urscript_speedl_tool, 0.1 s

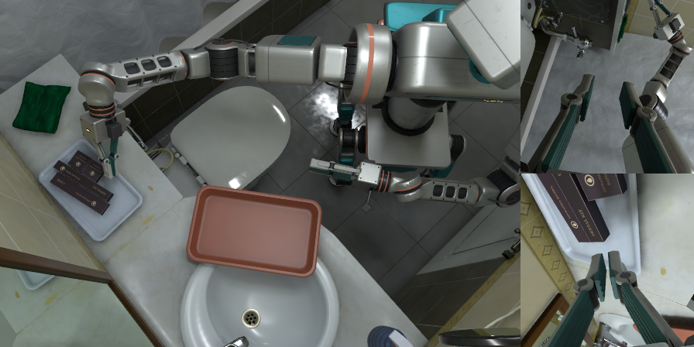R -411 1148 364, -7 78 -62, 58 54 61, 6. L 170 1214 400, -96 10 26, -11 -99 0, 34. Camera 1230, 0 95 30, 100 0 0

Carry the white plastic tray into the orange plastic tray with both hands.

speedl(in_tool([0.040, 0.051, 0.082, 0.00, 0.00, 0.00]), a=5) # right
rq_move(241) # right
speedl(in_tool([0.000, 0.000, 0.000, 0.00, 0.00, 0.00]), a=5) # left
rq_move(195) # left
